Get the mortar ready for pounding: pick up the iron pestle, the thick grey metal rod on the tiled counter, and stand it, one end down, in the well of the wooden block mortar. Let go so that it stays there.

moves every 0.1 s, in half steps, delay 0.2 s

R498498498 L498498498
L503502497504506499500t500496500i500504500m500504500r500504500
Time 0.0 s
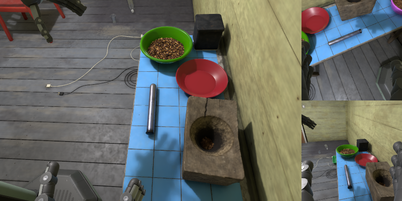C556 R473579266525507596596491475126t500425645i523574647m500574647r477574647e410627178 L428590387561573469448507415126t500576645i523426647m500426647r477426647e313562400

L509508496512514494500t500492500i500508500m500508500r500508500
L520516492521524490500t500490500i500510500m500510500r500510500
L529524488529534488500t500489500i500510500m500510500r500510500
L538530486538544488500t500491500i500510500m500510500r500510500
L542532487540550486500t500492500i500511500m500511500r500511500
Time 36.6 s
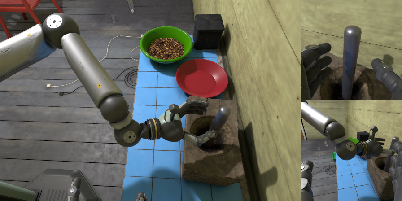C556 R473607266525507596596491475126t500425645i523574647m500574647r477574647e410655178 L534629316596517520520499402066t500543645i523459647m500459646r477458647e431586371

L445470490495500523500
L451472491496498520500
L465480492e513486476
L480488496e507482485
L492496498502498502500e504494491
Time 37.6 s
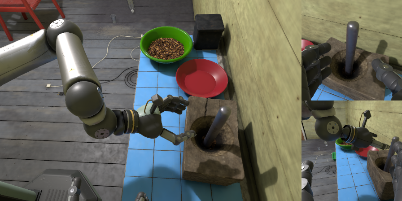C556 R473607266525507596596491475126t500425645i523574647m500574647r477574647e410655178 L519621313591537519521500402067t500543645i523458647m500459646r477458647e432590370

hold
hold
hold
hold
hold
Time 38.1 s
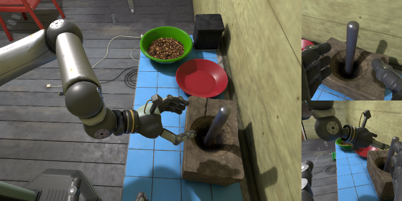C556 R473607266525507596596491475126t500425645i523574647m500574647r477574647e410655178 L519621313591537519521500402067t500543645i523458647m500459646r477458647e432590370

hold
hold
hold
hold
hold
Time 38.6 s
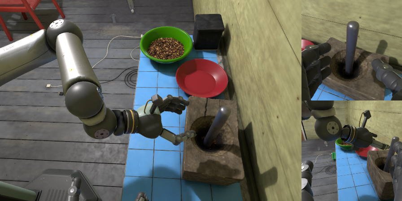C556 R473607266525507596596491475126t500425645i523574647m500574647r477574647e410655178 L519621313591537519521500402067t500543645i523458647m500459646r477458647e432590370

hold
hold
hold
hold
hold
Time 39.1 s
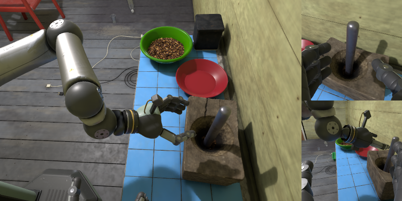C556 R473607266525507596596491475126t500425645i523574647m500574647r477574647e410655178 L519621313591537519521500402067t500543645i523458647m500459646r477458647e432590370

done
